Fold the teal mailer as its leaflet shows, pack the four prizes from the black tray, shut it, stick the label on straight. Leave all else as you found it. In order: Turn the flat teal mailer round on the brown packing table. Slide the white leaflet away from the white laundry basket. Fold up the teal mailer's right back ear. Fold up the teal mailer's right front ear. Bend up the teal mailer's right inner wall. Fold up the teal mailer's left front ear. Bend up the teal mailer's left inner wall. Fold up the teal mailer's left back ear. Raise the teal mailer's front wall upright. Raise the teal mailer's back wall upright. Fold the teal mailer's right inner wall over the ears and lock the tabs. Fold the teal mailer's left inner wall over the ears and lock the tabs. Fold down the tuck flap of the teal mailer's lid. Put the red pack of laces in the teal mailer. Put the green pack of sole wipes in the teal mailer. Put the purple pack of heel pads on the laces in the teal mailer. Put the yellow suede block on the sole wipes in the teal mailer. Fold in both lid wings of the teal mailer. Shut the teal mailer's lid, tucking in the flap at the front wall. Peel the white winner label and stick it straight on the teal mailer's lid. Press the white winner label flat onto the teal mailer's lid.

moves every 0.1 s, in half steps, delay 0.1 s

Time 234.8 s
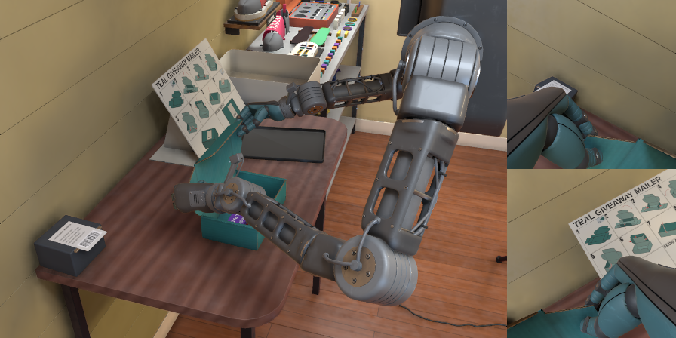C532 R486681586431550448440500580000t515538624i521553625m504555626r488558622e623652612 L459680515484550585598500518000t515462624i521448624m504446625r487442622e544646406

R522500482500538500500e530544386 L529500501500464500500t503480492i499511495m500507497
R525500474500538500500t503520492m501491496e527536374 L536500505500462500500r501505498
R526502464500538500500r501495498e518526382 L543500511500462500500
R520502456500538500500e505516397 L544502520500462500500t503481492
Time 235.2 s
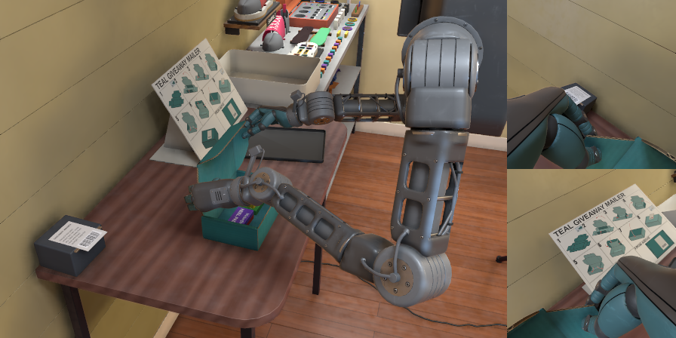C532 R491681582420550468463500593000t514540624i520552625m505555626r487558622e628660590 L465680515462550578590501543000t515460623i520448624m503446625r487443621e562657417

R513502452498538499500e492512412 L543502528500462500500e577528596
R507504450498538499500e479510426 L538504533500462500500e551518585
R502506453500532500500r500500501e473508447 L533506534500468500500e522512564
R503508459499518502500e478506485 L531508529500482500500t501482492i500513494m501503498r500499501e498506525
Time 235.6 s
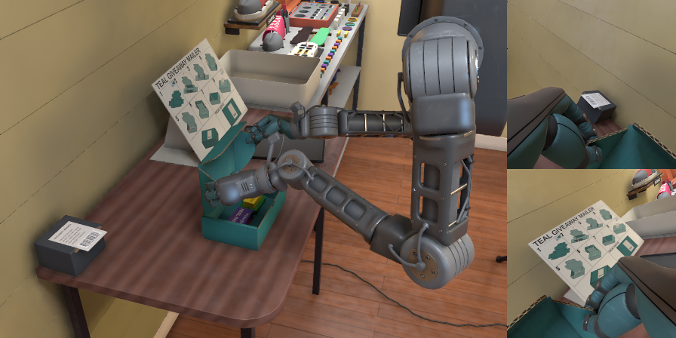C532 R494681574414550492490500600000t516540624i520553625m505552625r488554620e628663571 L472681519442550564574501567000t516460624i520447625m503448624r488447620e578663435

R509514465m500495497e490502518 L531514520e492500493
R524524472t501521491m500496498r500499499e503498537 L539524508t500481492i500512495m501502499e506496481
R535534475e515496538 L546534502503504499500e522494478
R538544479499496504500e523494526 L547544498506506502500t498482493r500501500
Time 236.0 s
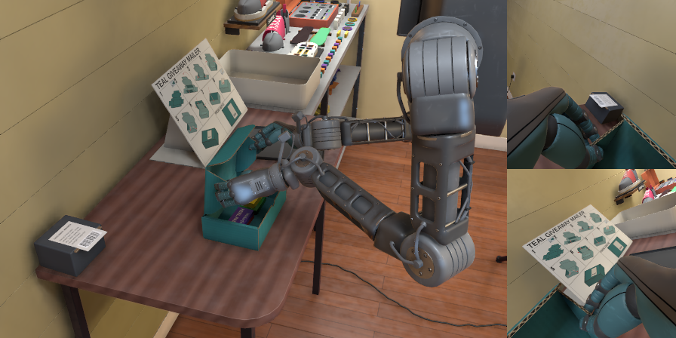C532 R497684569413549497497500600000t517539624i520554625m505552625r488554620e626663572 L478683520437549560569501572000t517460623i522445625m504447624r488445621e579663436

R535550482498496508500e526492517 L542550494507506504500
R533556487498496508500t499520491i500488495 L536554492507504504500e533492487
R528550492498496508500 L529552494505504504500t499483493i497515494m500506497r500501500e528494492
R514532494 L517532499504504501500e511496493
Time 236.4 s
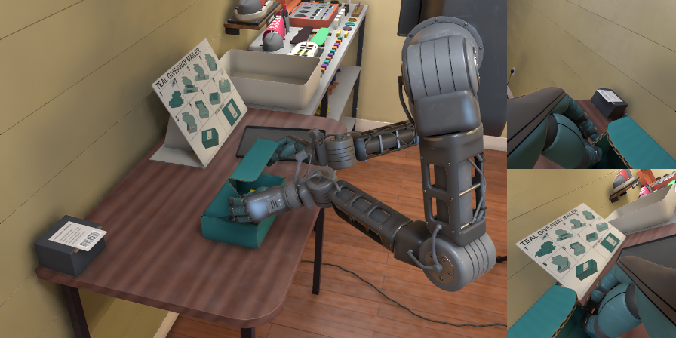C532 R505693566410543497496500600000t516540624i521555625m504553625r488554620e632662576 L486692516435543562570501572000t516460623i522444625m504446625r488446621e586662432

L505514504t501483493i498516494r500501500e499498496
Li499518493e496500499
hold
Rt500517493i498490496 L500506506i500516493r500501499
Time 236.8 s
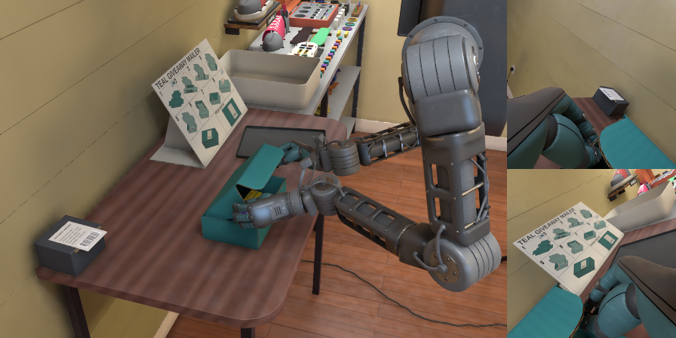C532 R506695566409542496496500600000t516540624i522554625m504553625r488554620e633661576 L487694516435542563570501572000t515460623i518445625m504446625r488447621e588661431

Rt500507498i499496499m500498499 Li502517493
Rt500499500i500501500m500501500r500501500
Rt500497500i501503500m500503500r500503500
Rt500496500i501504500m500505500r500505500
